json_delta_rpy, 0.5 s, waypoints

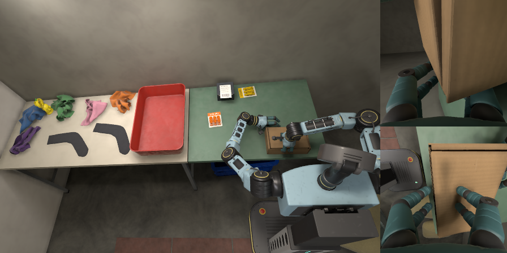R 392 32 96, 13 -1 -99, 99 -5 13, 46, tips 18 -31 131, 19 31 131, -19 31 131, -19 -31 131. L 552 46 54, -7 -94 -34, 2 34 -94, 20, tips 18 19 132, 19 -17 131, -19 -18 131, -19 17 131. Base. Camera -209 392 1390, 50 13 -85, 1 -99 -15

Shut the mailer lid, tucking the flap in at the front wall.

{"right": {"position": {"x": -2.0, "y": 0.5, "z": -8.0}, "rotation": {"roll": 0.5, "pitch": 5.3, "yaw": 0.1}, "thumb": {"thumb_x": 0.0, "thumb_y": -0.4, "thumb_z": 0.0}, "index": {"index_x": 0.0, "index_y": -0.2, "index_z": 0.1}, "middle": {"middle_x": 0.0, "middle_y": -1.3, "middle_z": -0.3}, "ring": {"ring_x": 0.0, "ring_y": -0.2, "ring_z": 0.1}}, "left": {"position": {"x": 0.2, "y": -0.1, "z": -0.1}, "grip": 0.21, "thumb": {"thumb_x": 0.0, "thumb_y": 0.8, "thumb_z": 0.3}, "index": {"index_x": 0.0, "index_y": -2.4, "index_z": 0.5}, "middle": {"middle_x": 0.0, "middle_y": -2.5, "middle_z": 0.6}, "ring": {"ring_x": 0.0, "ring_y": 2.2, "ring_z": 0.6}}, "base": {"forward": 0.0, "left": -0.1, "turn_left": 0.0}}
